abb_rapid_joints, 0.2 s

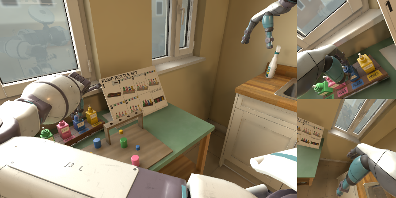R joints 127 53 -54 104 -105 105 -136, 706 -281 1320, 0 0 -100, 100 0 0, 119, tips 21 -14 152, 30 130 154, 6 130 155. L joints 134 65 -111 83 62 -62 63, 851 592 970, 1 4 -100, -82 -57 -3, 24, tips 22 -35 153, 33 -80 155, 9 -79 154. Torso joints 396. Base. Camera 36 400 1455, 86 -21 -46, -24 -97 -2
T_ROB_R: MoveAbsJ [127.3,52.6,-53.7,104.2,-104.7,105.1,-136.2], vmax, fine, tool0;
T_ROB_R: g_MoveTo 119.0;
T_ROB_R: Set_thumb [21.3,-13.6,151.9];
T_ROB_R: Set_index [30.0,129.6,153.6];
T_ROB_R: Set_middle [5.7,130.3,154.5];
T_ROB_L: MoveAbsJ [134.1,64.6,-110.6,83.3,61.7,-62.4,62.9], vmax, fine, tool0;
T_ROB_L: g_MoveTo 24.0;
T_ROB_L: Set_thumb [21.9,-35.1,152.8];
T_ROB_L: Set_index [33.5,-79.7,154.5];
T_ROB_L: Set_middle [8.8,-79.2,154.0];
Set_torso [396.2];
Set_base [0.0,0.0,0.0];

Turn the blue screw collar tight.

T_ROB_R: MoveAbsJ [127.3,52.6,-53.8,104.1,-104.8,105.1,-136.3], vmax, fine, tool0;
T_ROB_L: MoveAbsJ [133.6,67.5,-109.7,81.4,73.3,-50.3,37.1], vmax, fine, tool0;
T_ROB_L: g_MoveTo 9.1;
T_ROB_L: Set_thumb [23.6,-56.7,146.5];
T_ROB_L: Set_index [31.7,-67.7,151.3];
T_ROB_L: Set_middle [8.5,-69.9,150.5];
Set_base [0.0,0.1,0.0];
